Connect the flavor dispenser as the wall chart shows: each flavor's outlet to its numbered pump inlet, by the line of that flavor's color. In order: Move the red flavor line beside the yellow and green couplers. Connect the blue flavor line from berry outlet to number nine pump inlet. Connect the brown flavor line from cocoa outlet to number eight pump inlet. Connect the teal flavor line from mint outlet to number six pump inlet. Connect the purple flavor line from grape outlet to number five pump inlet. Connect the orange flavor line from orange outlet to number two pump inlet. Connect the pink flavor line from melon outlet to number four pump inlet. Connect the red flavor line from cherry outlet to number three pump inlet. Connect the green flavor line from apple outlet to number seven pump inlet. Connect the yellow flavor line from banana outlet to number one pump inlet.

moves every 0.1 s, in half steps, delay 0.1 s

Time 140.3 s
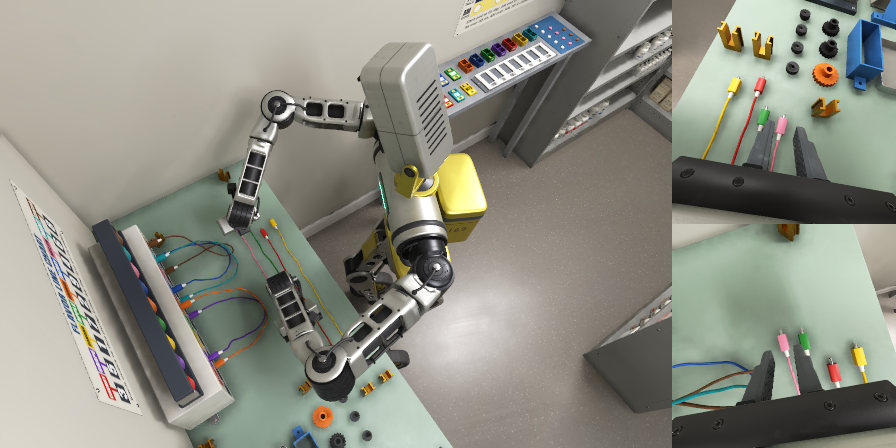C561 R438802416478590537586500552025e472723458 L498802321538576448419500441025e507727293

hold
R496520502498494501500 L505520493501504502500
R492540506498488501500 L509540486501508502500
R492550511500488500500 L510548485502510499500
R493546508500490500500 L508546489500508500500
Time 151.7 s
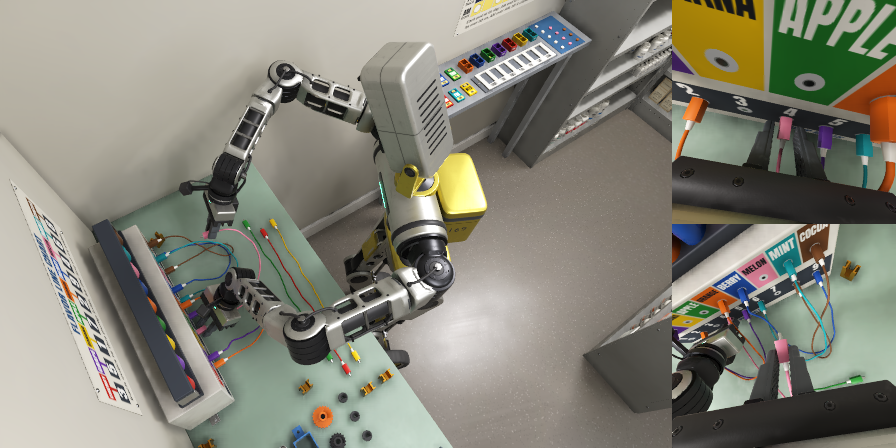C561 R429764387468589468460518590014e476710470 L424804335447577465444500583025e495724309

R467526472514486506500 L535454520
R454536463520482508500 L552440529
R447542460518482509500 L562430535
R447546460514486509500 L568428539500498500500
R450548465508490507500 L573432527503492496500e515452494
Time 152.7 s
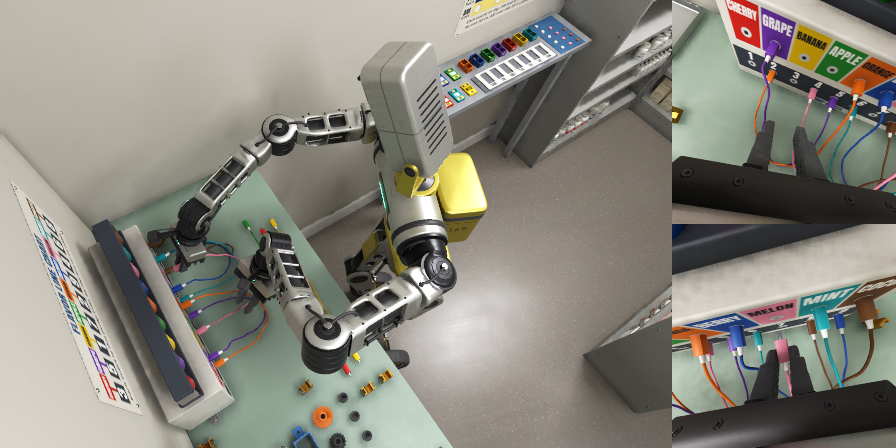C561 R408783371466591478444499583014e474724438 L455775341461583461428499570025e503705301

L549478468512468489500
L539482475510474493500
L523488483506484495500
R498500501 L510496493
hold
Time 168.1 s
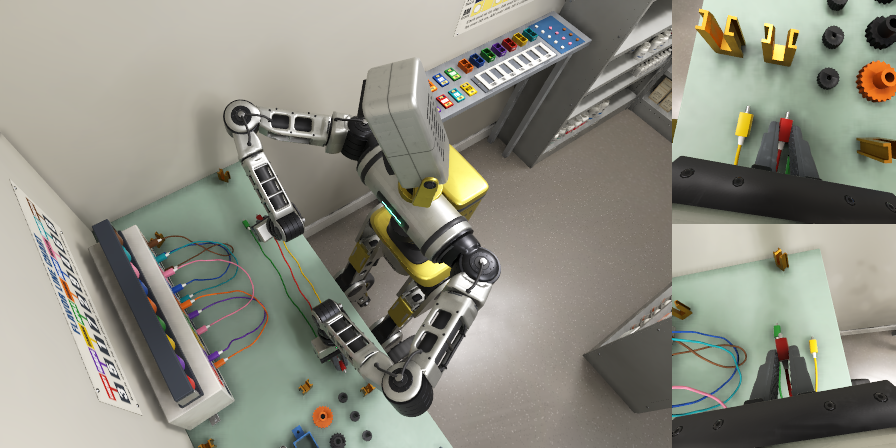C561 R459788411459577549577501564014e451715441 L518816314522591463414500450014e545730286

R491482466497474504500 L494428510500510500500
R490480460497468504500 L491422514500518500500e501444502
R488478456497466504500 L489418517500528500500
R486478456496466502500 L486420521500536500500
R487478455495466503500 L482426521499538498500
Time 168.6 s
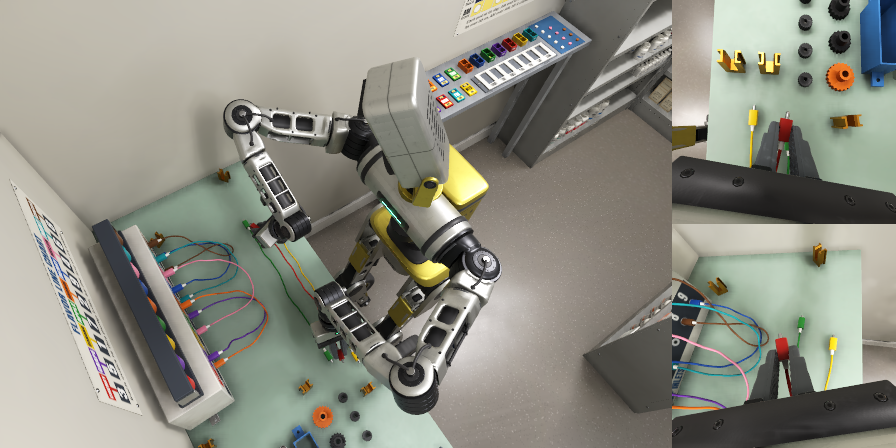C561 R456783401445576534557504582014e452711438 L515796318514591461406500465014e546718286

R487478455495466503500 L477432517499538498500
R486478456496466502500 L469444510500538500500
R488478456496466502500 L462454504500538500500
R488478456495466503500 L453466500500538500500
R488478456494466501500 L447474498500538500500
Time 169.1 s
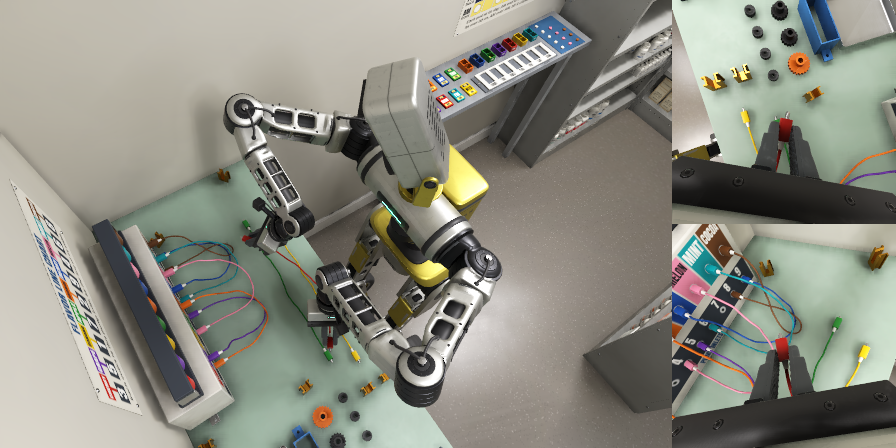C561 R453777389436576512528508596014e453707438 L507780321500591458400500500014e546708288

R486478456496466500500 L442482492500540500500
R486478456496466500500 L438486490500540500500
R487478455496466500500 L437490488501538502500
R488476456496466500500 L435490489501538502500
R488478456496466500500 L435492489500540500500
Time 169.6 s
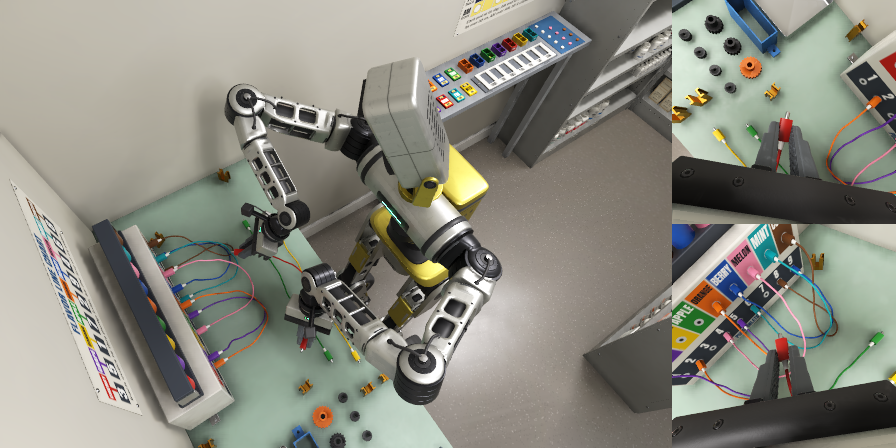C561 R449771377436576488496512599014e454704443 L491776319485591461407500536014e546706289

R488478456496466500500 L435492489500540500500
R488478456495466498500e506492524 L435492489500538500500
R488478459495468498500 L435492489500538500500
R490482467496474500500 L434492487500540500500
R493488474497480499500 L433496483501538502500e491506505
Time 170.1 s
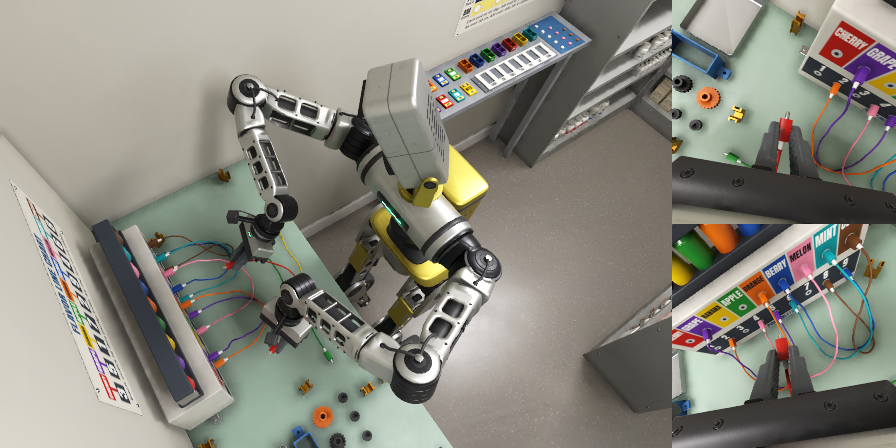C561 R446765365443575466467516593014e455702448 L473773316473591469426500567014e544708289

R497494486 L431510480501534502500
L429522476498528501500
L436536473498518501500
R500500500500498500500 L448542471
L460536471
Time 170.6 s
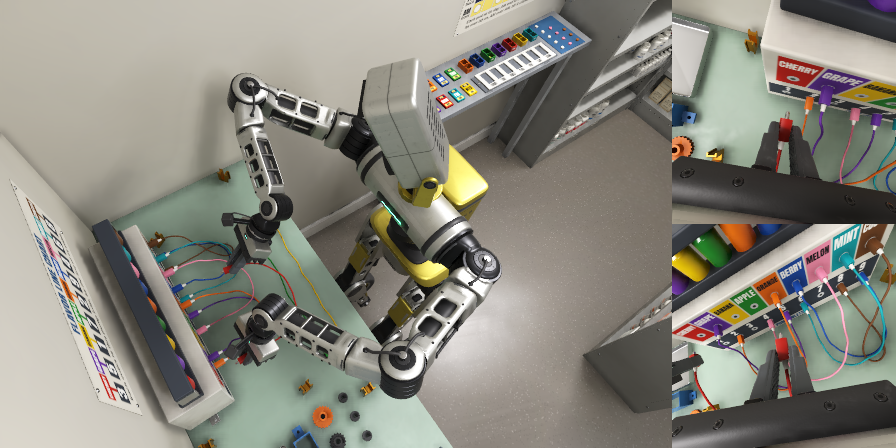C561 R445764363446575462461517590014e455702450 L455779309466591477444500583014e539713292

R500500500500500500500 L468524478
L482512487
hold
hold
hold
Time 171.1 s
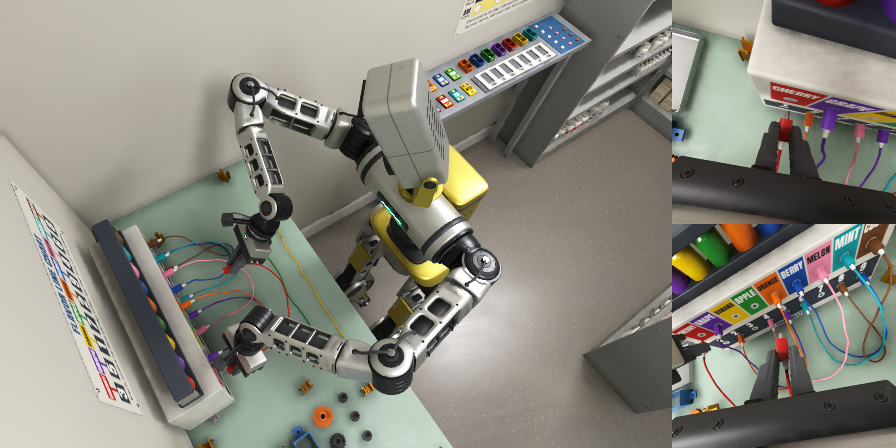C561 R445764363446575462460517590014e455702450 L450783305465591476444500583014e535718294

L493498495
L485498490500502500500
L483498489
L485500490
L486500491
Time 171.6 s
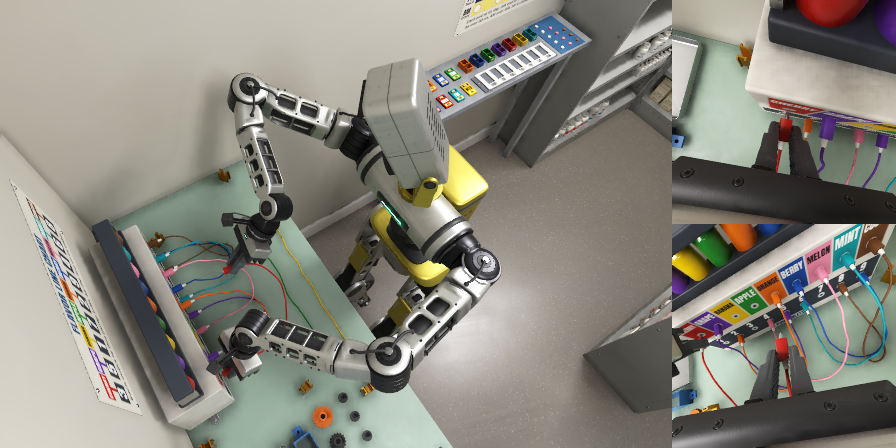C561 R445764363446575462460517590014e455702450 L447783303465591477445500583014e534718295

L485498490
L483500489
L482500487
L483500489
hold
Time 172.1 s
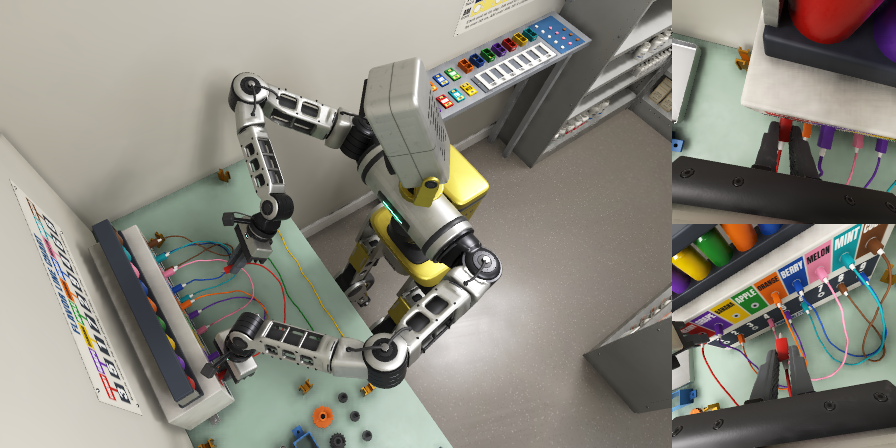C561 R446764363446575462460517590014e455702450 L445783302466591477445500583014e532720297

hold
L493498495
L496498497
L500498500
L503498501
hold
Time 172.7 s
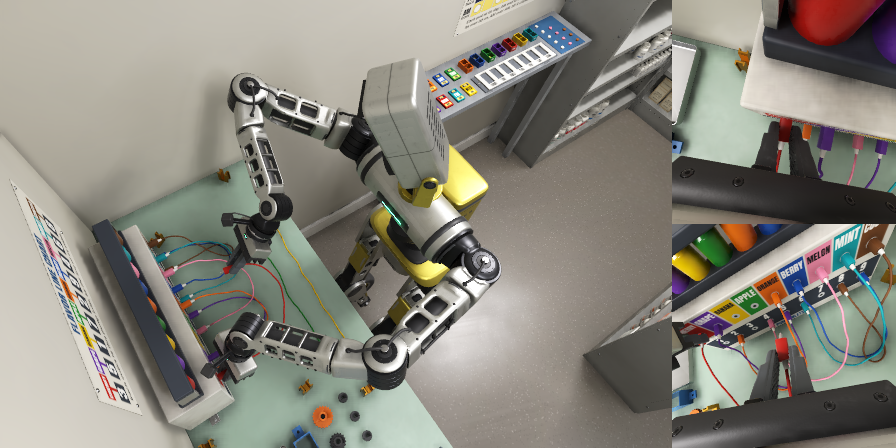C561 R445764363446575462460517590014e455702450 L445783302465591477445500583014e532720297

hold
L501498502500500500511
hold
hold
hold
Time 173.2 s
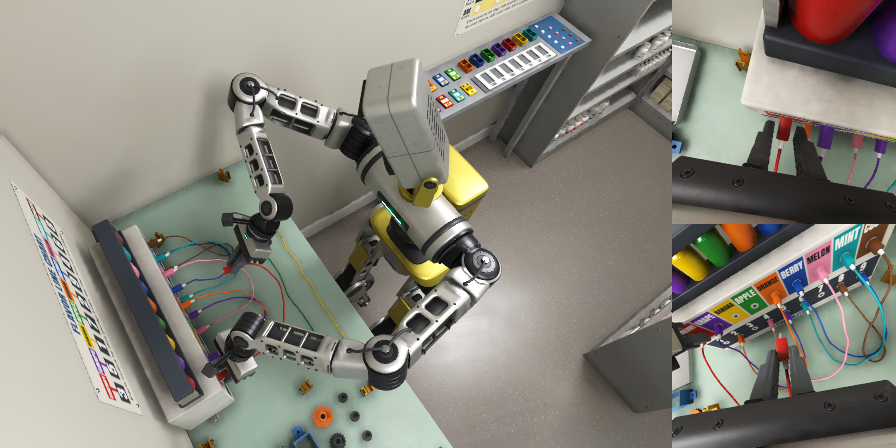C561 R445764363446575462460517590014e455702450 L445783302465591477445500583025e533719296

R500504496 L503498501
R504514473496494497500 L509482504
R506526447494486497500 L519462510
R505540427491480496500 L538446521500498500500
R504550417491478496500 L558442528500496500500
R497560425492484497500 L579458522500490500500
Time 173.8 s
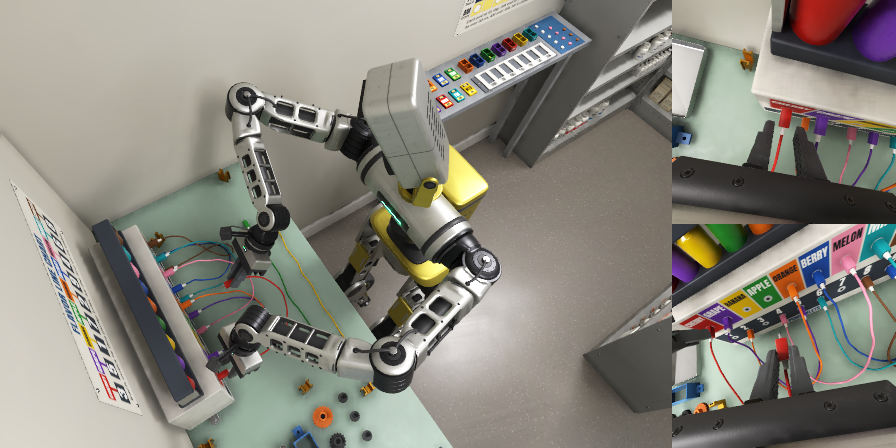C561 R446769353451575455453522586014e453706443 L449776305465591477445500583025e536714294

R489566440495490498500 L596478506500482500500
R481570456e496538457 L605494494500476500500
R478570462 L608502491500474500500e564478467
R476570467 L608504491500472500500
R476570467 L608504491500472500500
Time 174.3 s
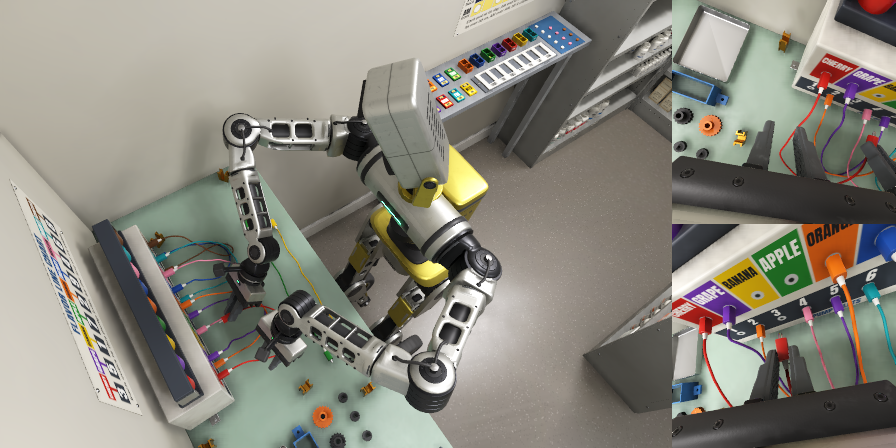C561 R443787337457574448447525581014e451717430 L474769307468590471432500573025e552706285

R476564467 L609504488497472499500
R477552469 L604504488497474499500
R477538474 L586504491500478500500
R482524478 L564504493500484500500
R489512488 L536502495
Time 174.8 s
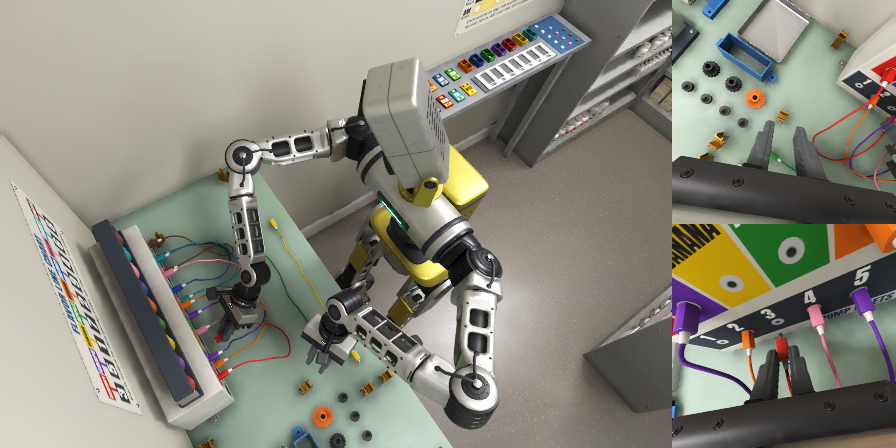C561 R437802329457574448447526581014e453728420 L501770304474589463417499555025e568705278

R495504496 L511502499499496498500
hold
hold
L502500499
R497500499
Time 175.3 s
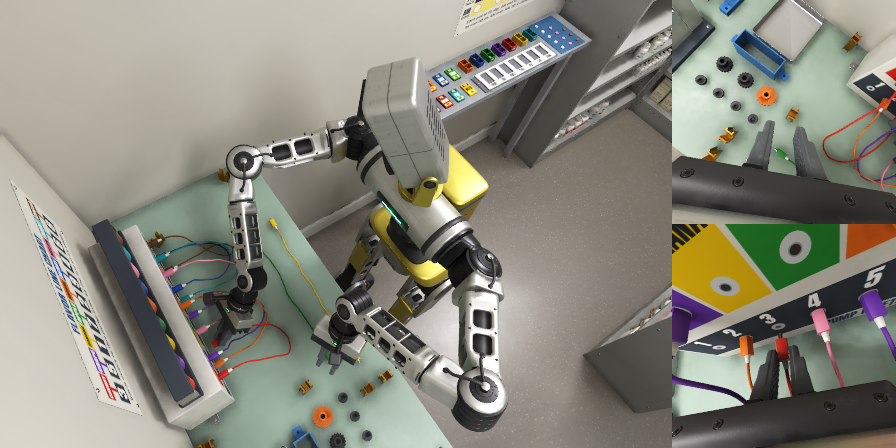C561 R435804327457574448447526581014e453729419 L506770304476589461414500552025e571706278

R490500494499498498500
R483498489
R482498487
R483498489
R479498486
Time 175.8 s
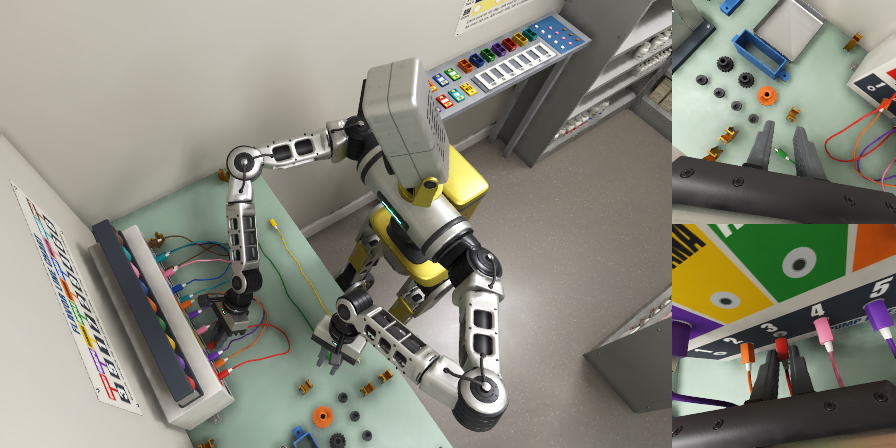C561 R433804325458574447446526580014e453729417 L506770304476589461414500552025e571706278

R476498485
hold
hold
hold
hold
R490498494
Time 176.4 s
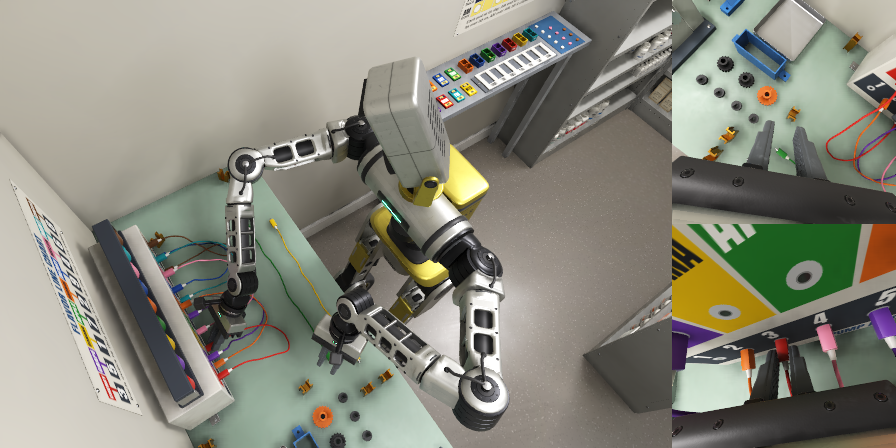C561 R431804324459575448446526580014e454729416 L506770304476589461414500552025e571706278

R494498497
R497498499
R501500502
hold
R503500501
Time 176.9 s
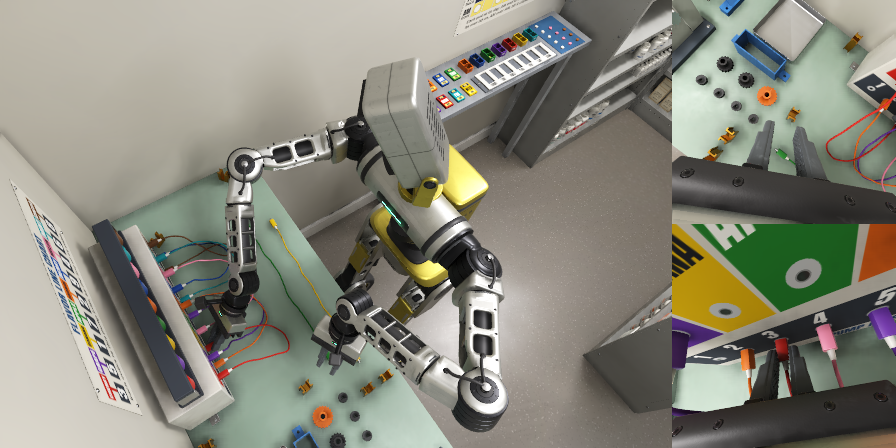C561 R431804324458574447446526580014e454729417 L506770303477589461414500552025e571706277

hold
hold
R503500501500500500511
hold
hold
hold
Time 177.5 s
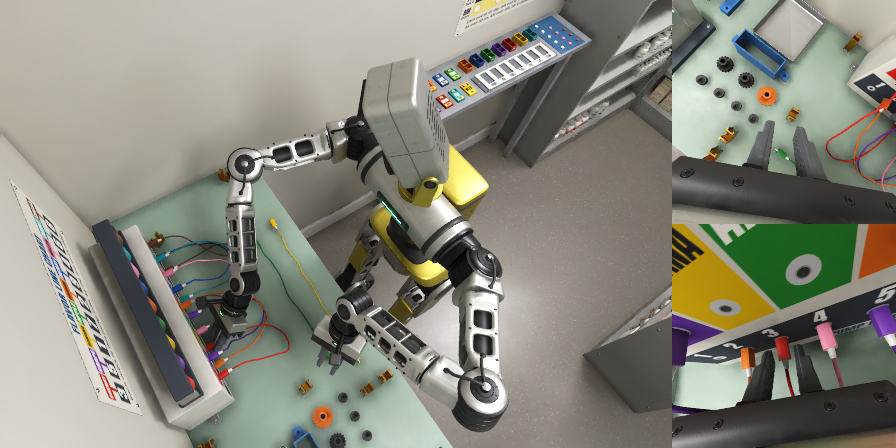C561 R432804324458574447446526580025e454729417 L506770304476589461414500552025e571706278

R505490509 L500506504500496500500
R513474520 L500514509500486500500
R526456536 L499524516502476499500
R538444550 L500530521502468499500
R547436559e493448556 L500534522502462499500e444506518
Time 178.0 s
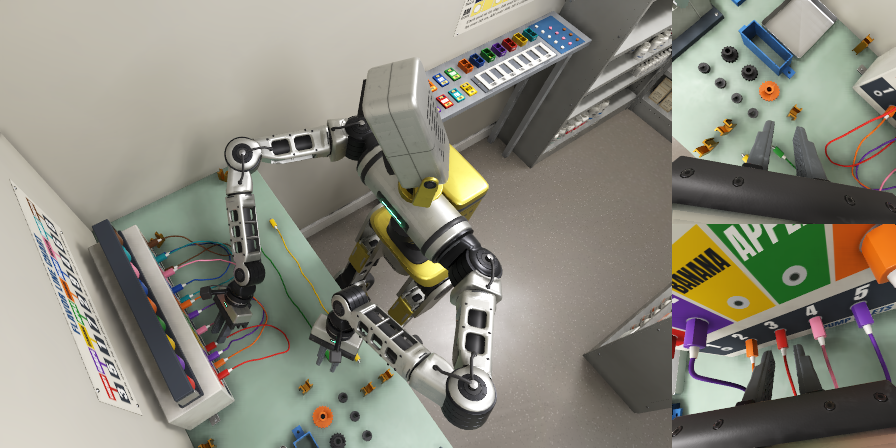C561 R436797330458574447446526580025e452726422 L506774306482590459409500540025e566706279

R553432562502502499500e496448556 L500536522500460500500
R547440568503508501500e499458555 L501538524500462500500
R536458576503520501500e500474547 L501536524502462499500
R520478577505530502500e501486531 L500536522502462499500
R508496571505536502500e500494513 L500536525503462501500
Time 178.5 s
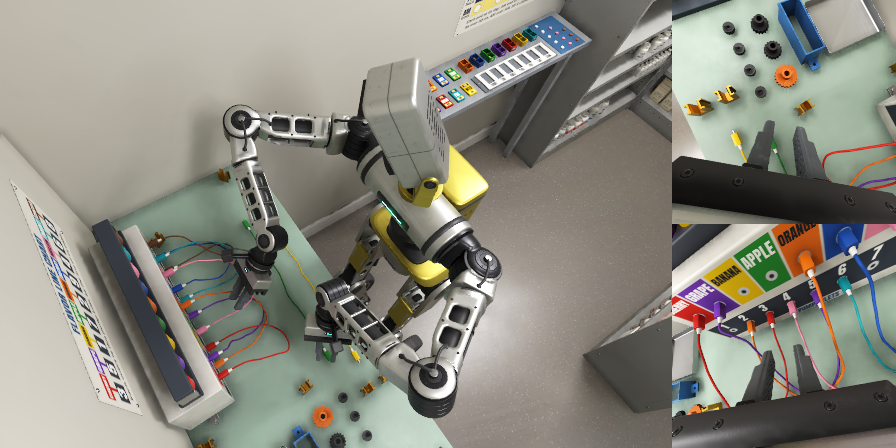C561 R447783349452574452454525585025e451715437 L506784312498590456400501505025e552710284

R499508566507538501500e501500502 L501538524501462502500
R495510564507540501500e501502497 L500536522500462500500
R496510561507540501500 L499536523502464499500
R496510561507538501500 L500536525503462501500
R498510560507538501500 L500536522501462502500
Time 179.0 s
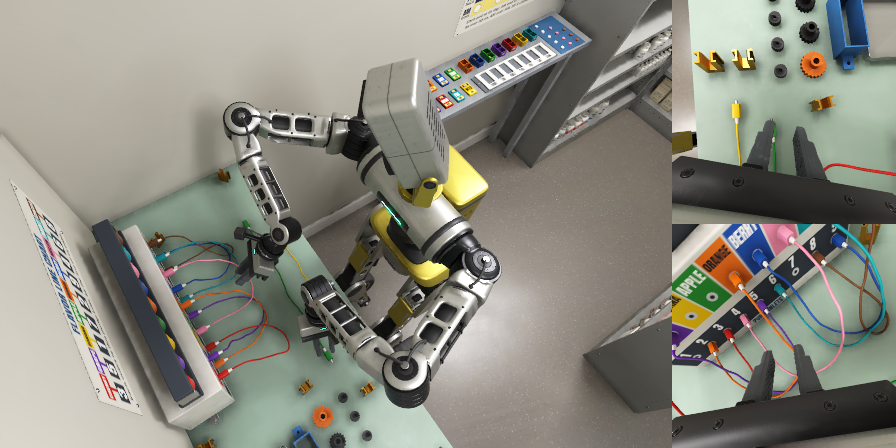C561 R447784366439575476487520597025e451714439 L506794319513590459405501470025e542718288

R497512563507538501500 L500536522501462502500
R496512561507538501500 L500532521501466502500
R497512563506538499500 L500524518502474499500
R496510561506538499500 L501516511502484499500
R496510561506538499500 L500506504
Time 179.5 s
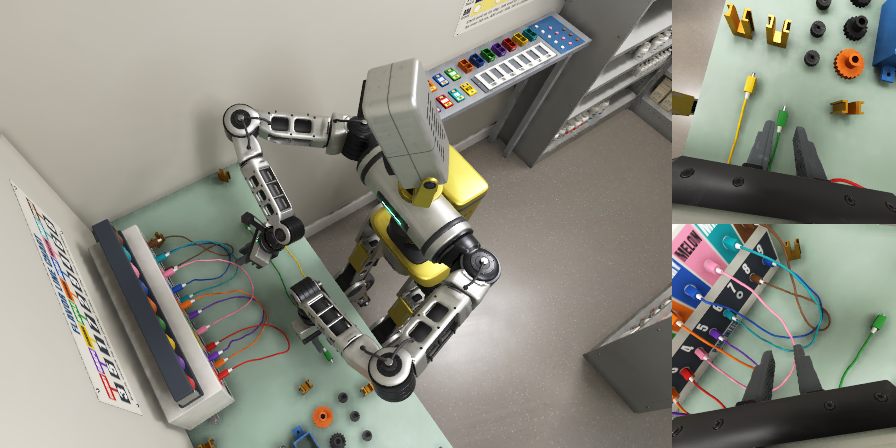C561 R446787383435576503521514597025e451717439 L506802324525591466418501443025e537725292

R498510560508538498500
R499510562507538496500 L500500500
R497510563505538497500
R497510563505538497500
R498512560505538497500
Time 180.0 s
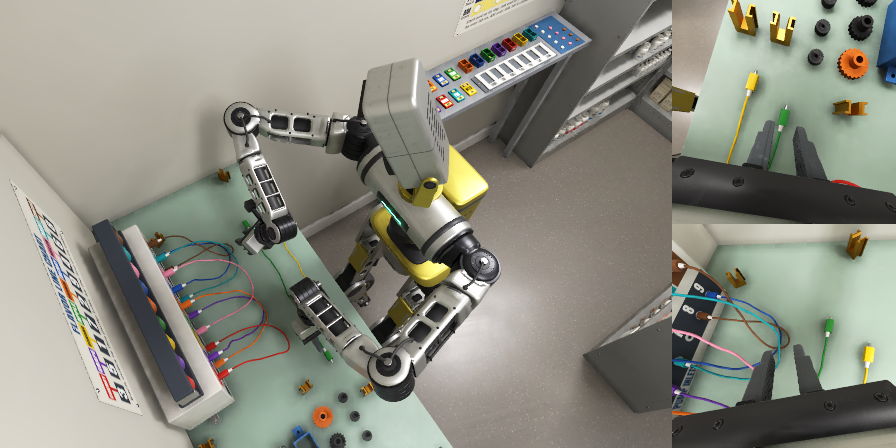C561 R445790399443577530554508584025e451720444 L506802324525591466419500442025e537726292

R499516559504538495500
R499526559504538495500e502510521
R502538555504536495500
R503542548504532495500
R504540538503526496500
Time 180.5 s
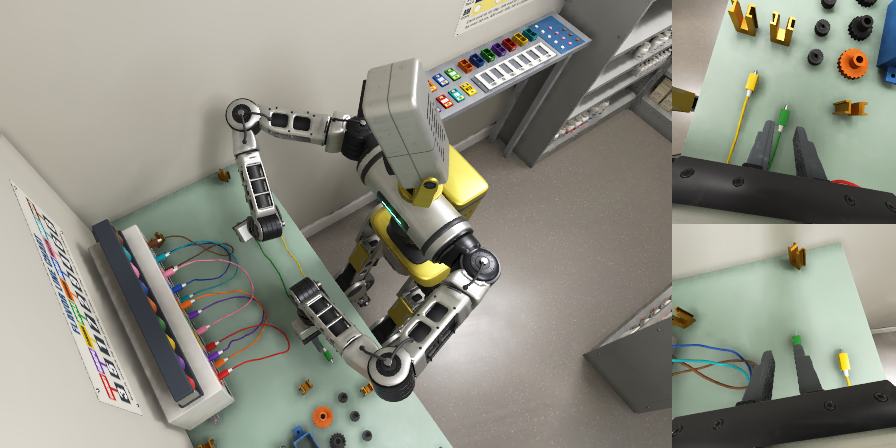C561 R445797415460577550580502561025e451723450 L506802324525591466419501442025e537726292

R503528523502518499500
R503512510
hold
R500500500
hold
R498510501499498498500 L503510496
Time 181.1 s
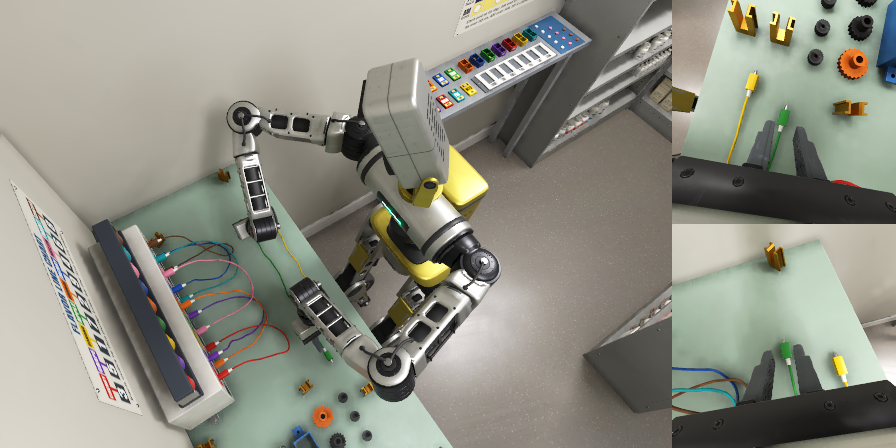C561 R446802419466576555586501552025e451726452 L506802324525591466419501442025e537726292

R493530504499496498500 L507530492498504501500
R492544506502494499500 L510544488498506501500
R492548506502494499500 L508548489500506500500
R494544505 L506544490500504500500
R496538505 L503538494
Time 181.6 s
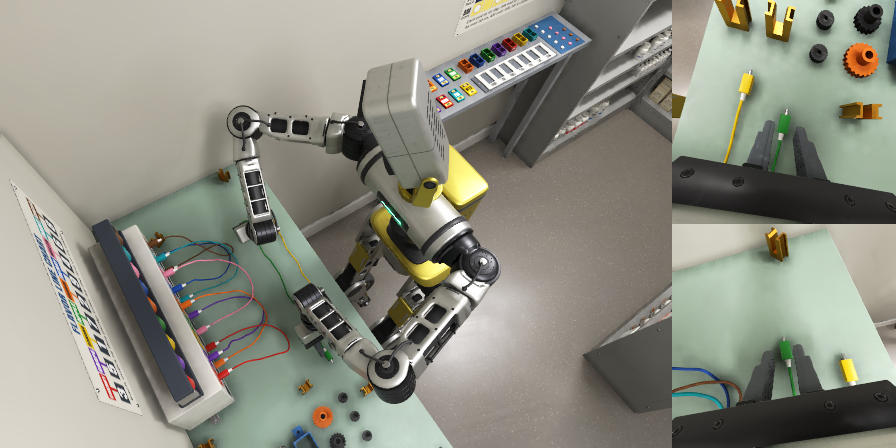C561 R444810420465577554584499555025e451730451 L508810322524591465417500444025e537730292

R499526503 L503526496
hold
R500502500
R500500500500500500475 L500500500500500500475
hold
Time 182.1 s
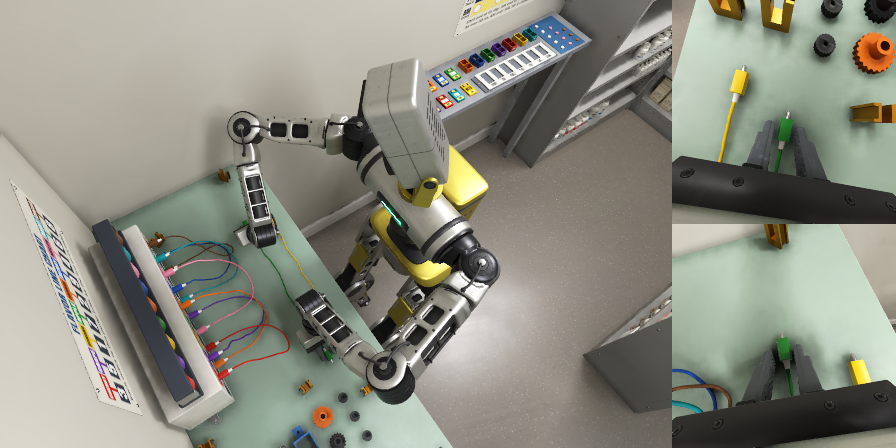C561 R444816421465577554584500555025e451733450 L508816321523591465416500445025e537733292

hold
hold
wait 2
R502482499 L498480501
R501460497 L499460503
R503440496 L498440505
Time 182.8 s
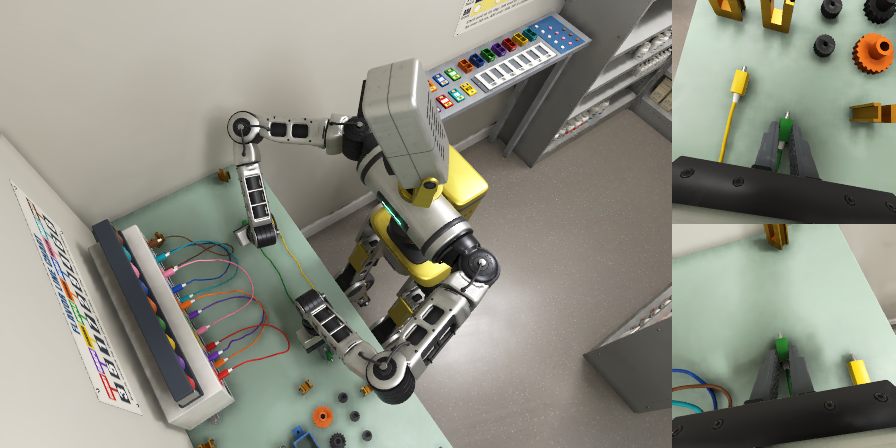C561 R444814421465576554584499555014e451732451 L508815321523591465416500445014e537732292

R503426494500496500500 L497428506500502500500
R506424490500484500500 L493430508500512500500
R509426486500472500500 L494438510500522500500
R509428486500464500500 L492442511499528498500e497458506
R506430486500462500500 L492442511499530498500e500456504
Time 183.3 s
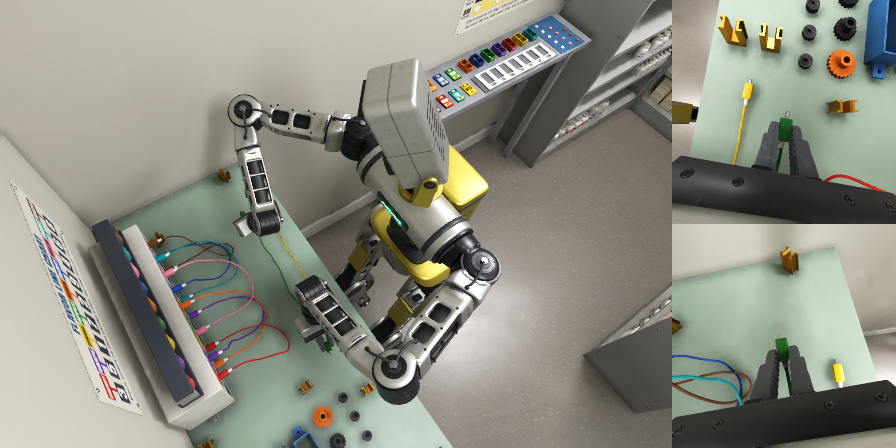C561 R445796419459577549577500564014e452723456 L507798323519591463412499453014e538722291

R502438483502462499500 L489444513500530500500
R496446480503462501500 L487448514500530500500
R490456476501462502500e509470518 L482452516500530500500
R487466475500462500500 L475456517499530503500
R482474474500464500500 L469460519499530503500
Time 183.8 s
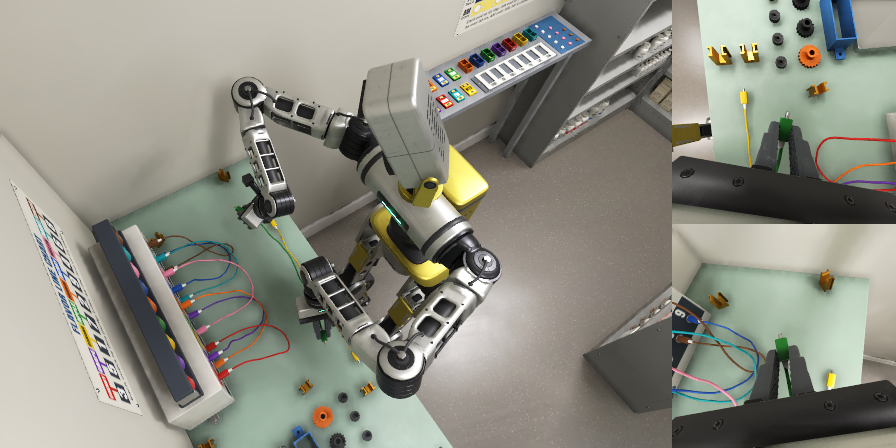C561 R445780414444577532549500587014e454715461 L504783327508591459402500479014e538713292

R475480470500464500500 L466466520499530503500
R470488468500462500500 L458472522500530504500
R466494466500462500500 L452478525500530504500
R464496467500462500500 L446480526500528504500
R464496467498462501500 L442484528501528506500
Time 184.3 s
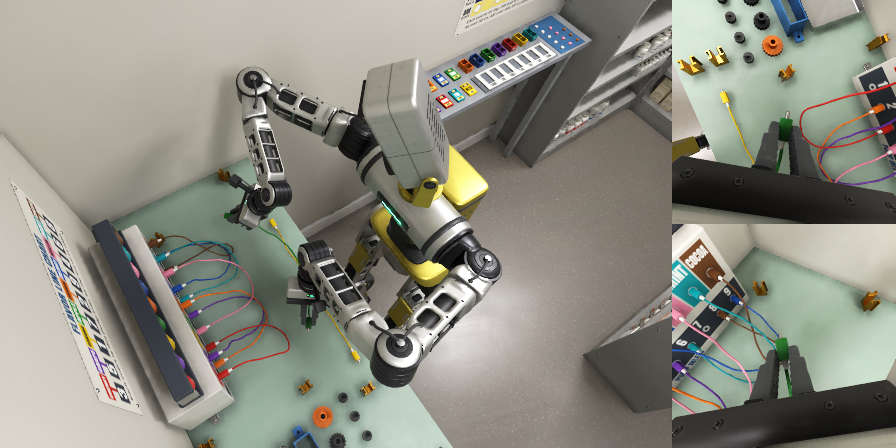C561 R439775407437577513519499598014e457713467 L495775332495591458400497505014e535708297

R464498467498462501500 L442486528501530506500
R466498466500462500500 L442486528501530506500
R466496466500462500500 L442486528503530505500
R466496466499460498500 L441488529504530507500
R466498466499460498500e508496516 L442488528504530507500
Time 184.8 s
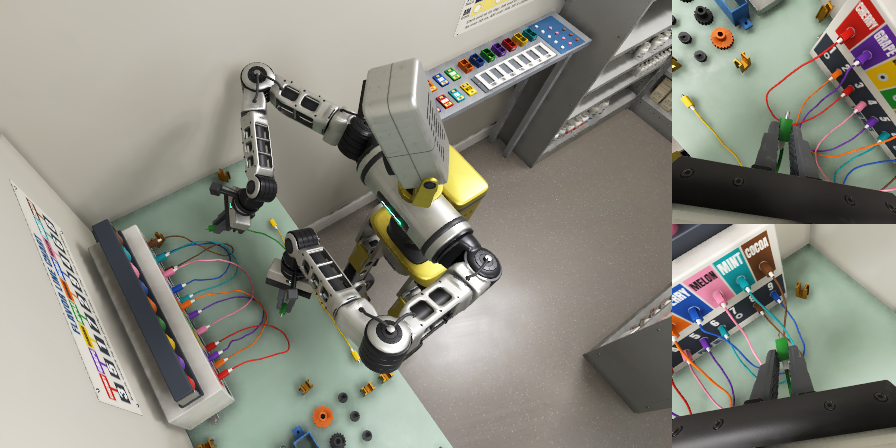C561 R429774396437577488481499598014e459714473 L478770340478590463406492534014e530707303

R464500465500462500500e504496507 L442486528503530505500
R460510462498464501500 L442486528503530505500
R457528461498468501500 L442486528503528505500
R458548468500478500500 L442486528503528505500
R463562472500490500500 L446488526503528505500
